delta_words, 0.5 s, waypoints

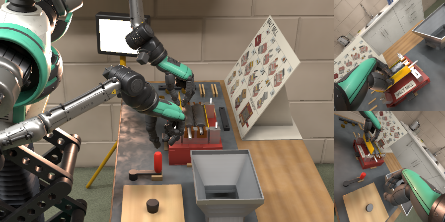R -7 656 1029, 0 100 0, 80 0 60, 18, tips 15 31 124, 23 63 125, 6 64 125, -10 40 66, -21 39 60. L 40 694 1299, 6 100 -3, -100 6 8, 0, tips 16 -40 125, 23 -55 125, 7 -53 126, -10 -43 56, -22 -41 51. Base. Camera 858, 0 49 87, 100 0 0

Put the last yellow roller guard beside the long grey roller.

R right 0 open 1t500501500r500500500l499500500 L down 4 tipaway 0t499485495i499507497m499507497r500500500l501500501
